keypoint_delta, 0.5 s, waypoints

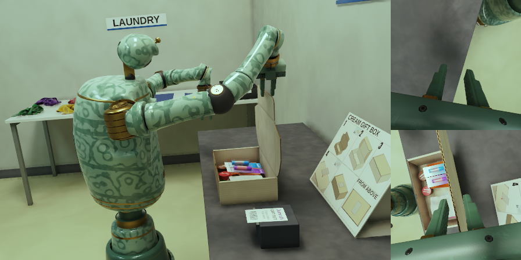R 242 269 1372, 0 93 37, 100 0 1, 25. L 17 440 1760, 0 100 -1, -100 0 -2, 30. Base. Camera 638, -2 27 96, 100 8 0

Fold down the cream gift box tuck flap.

R499529512506501501494501501 L500500500 B500500500
